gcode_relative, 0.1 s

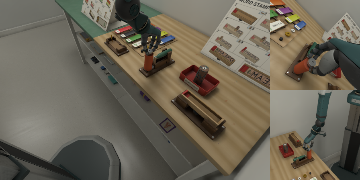R 539 -233 130, 0 1 -100, 88 -47 0, 22, tips 8 29 124, 32 62 125, 13 69 125. Base. Camera 44 -433 502, 55 31 -78, 48 -88 -1

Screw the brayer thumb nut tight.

G91 G1 X0.0 Y0.0 Z0.0 A0.0 B0.0 C0.0 S2.5
M100 (thumb) 3.0 2.7 -0.8
M100 (index) -1.1 -1.8 -0.4
M100 (middle) -1.1 -2.6 -0.9
